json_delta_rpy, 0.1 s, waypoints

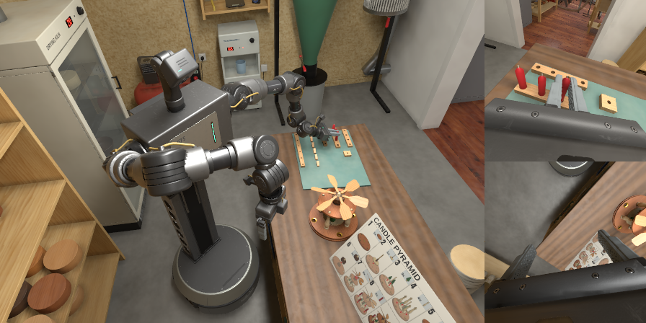R 520 -44 421, 0 0 -100, -26 97 0, 110. L 276 821 78, 54 77 -34, 82 -57 0, 12. Base. Camera 867 -446 1219, -53 47 -71, 72 69 -8

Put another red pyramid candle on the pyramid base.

{"right": {"position": {"x": -0.2, "y": -0.1, "z": -0.2}, "rotation": {"roll": 0.2, "pitch": 0.0, "yaw": -0.2}}, "left": {"position": {"x": 0.0, "y": -0.3, "z": 4.4}, "rotation": {"roll": 0.0, "pitch": 0.1, "yaw": -0.5}, "grip": 0.00}, "base": {"forward": 0.0, "left": 0.1, "turn_left": 0.0}}
